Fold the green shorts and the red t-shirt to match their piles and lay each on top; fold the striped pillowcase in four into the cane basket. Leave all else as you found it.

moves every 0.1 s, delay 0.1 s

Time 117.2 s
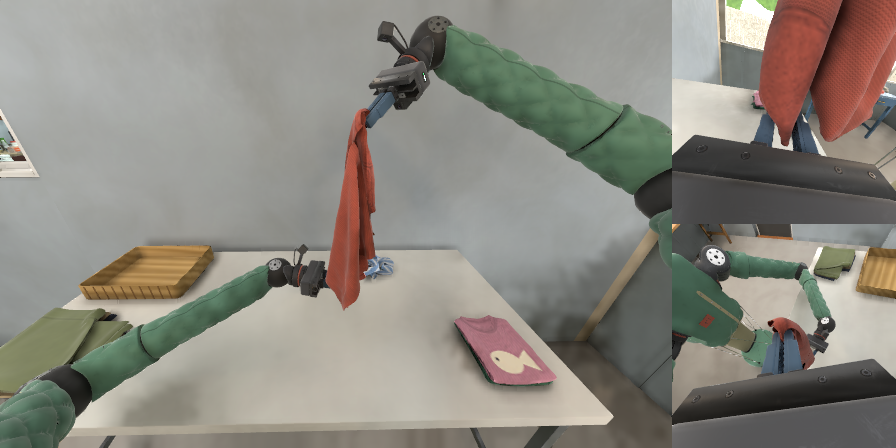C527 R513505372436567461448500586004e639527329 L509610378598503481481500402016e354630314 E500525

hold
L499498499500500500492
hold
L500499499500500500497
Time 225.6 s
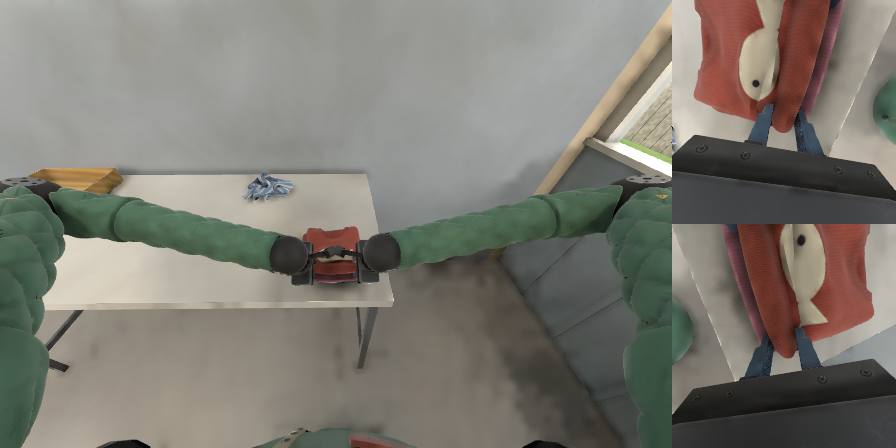C543 R514646356481587546499453588032e645568331 L480646355517587546501547412031e350569335 E500542

R500493493495500499500 L500493494495500500500
R501489488492500500504 L499490489493500500504
R501484485491500500500 L499484485491500500500
R502480485491500500505 L499479485490500500505e496482499
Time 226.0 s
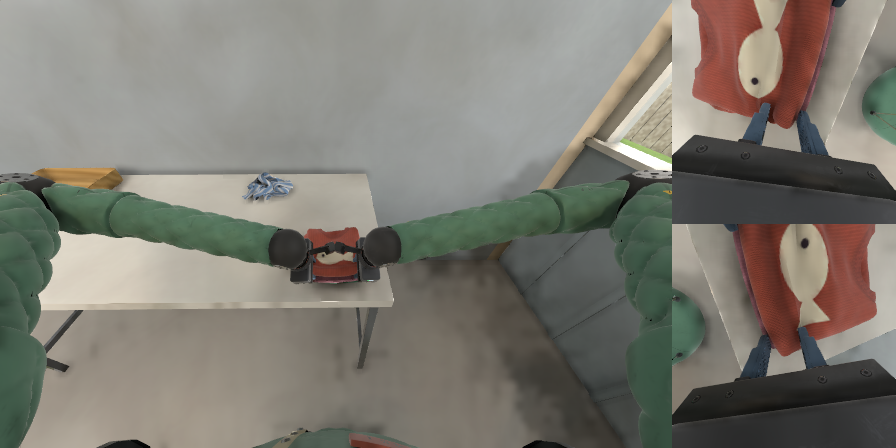C543 R514643353482590539499461592040e646565331 L480643352517590539501540408039e349567335 E500542

R502474488489500500500 L498473488489500499500e496478497
R502469492487500499505 L496470491487500499505
R503465495487500499500 L494465494487500500500
R504462498488500500504e504473496 L492462498488500500505e496487495
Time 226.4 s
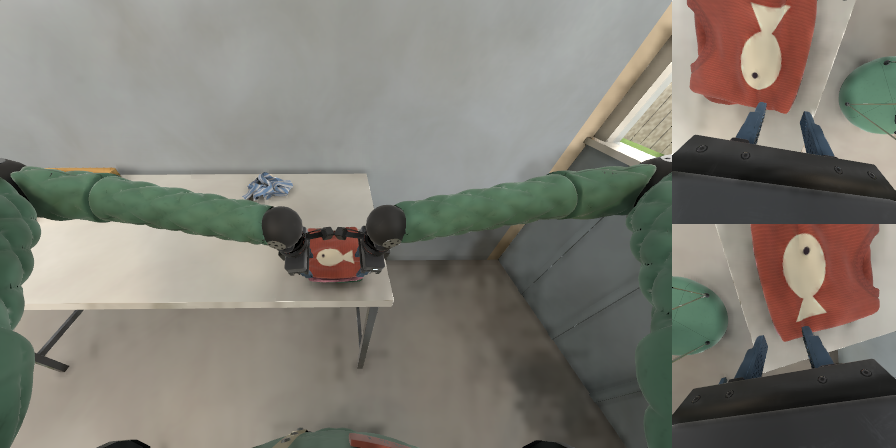C543 R515630348482596522499478598050e648555330 L478630348517596522502522402049e346555333 E500542

R507460506489500500500 L489461506490500500500
R509460515491499500504 L486461515491500499504e490475488
R512462524492499500500 L482461523491500499500e489474487
R514462528492500499504 L481460529492499500504e491480489
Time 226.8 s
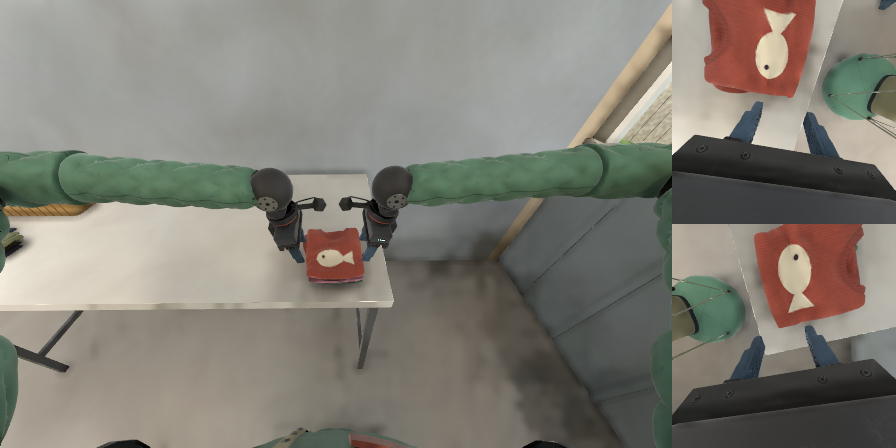C543 R518617353482598509498490599058e650547327 L474617352517598510502510400058e342550329 E500542

R513465529493503499500 L479466530493498501500e494488492
R512469528494505498505 L477469531494495502504e495490494
R512472527496509497500 L475472530496491503500e497489495
R512475526498512495504 L473474529498487504505e499488496
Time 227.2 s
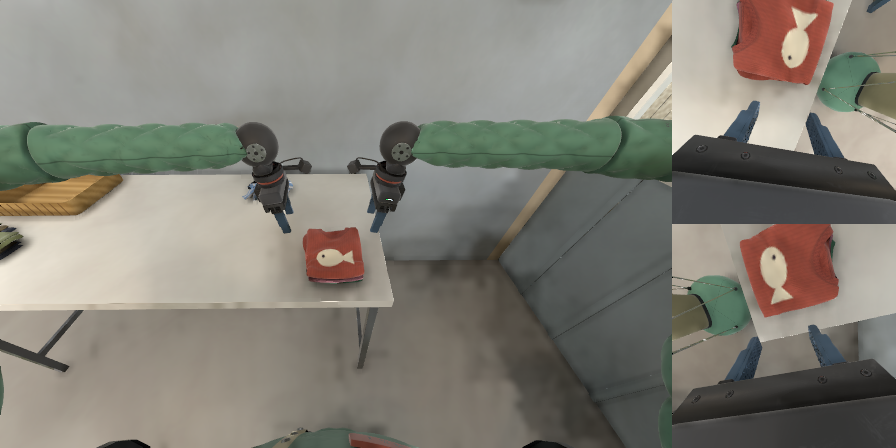C543 R524603365484599500503500600067e652540325 L465603365516599501507500400066e338542324 E500542

R511476525499514494500 L472476529499485505500
R511477525499515494505 L470477531499485506504
R510479525499515495500e489486507 L468479532499485506500
R511481525499514495503 L468481533499485506504
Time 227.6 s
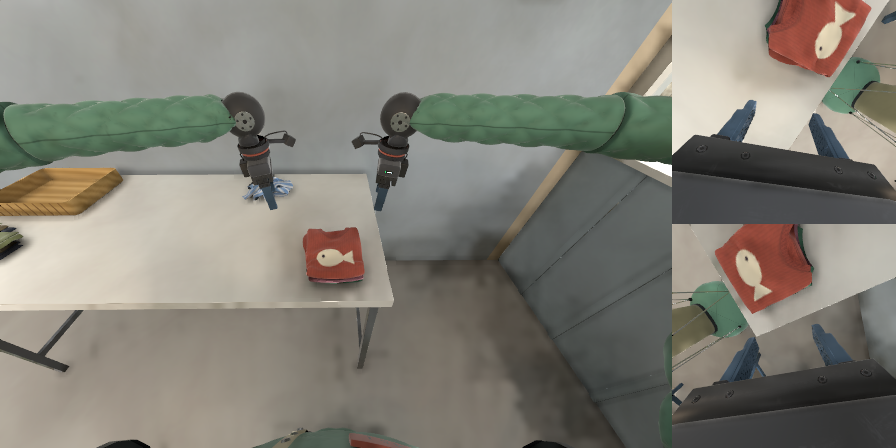C543 R528593376492600500523502597076e650534326 L453593378508600501527499404075e336537321 E500542

R509485522500513495500 L470485530499486505500
R508488519500512495500 L472488526499488504500e503494502
R506491514500509496500 L478492519499491504500
R505494509500506498500 L485494513500494503500
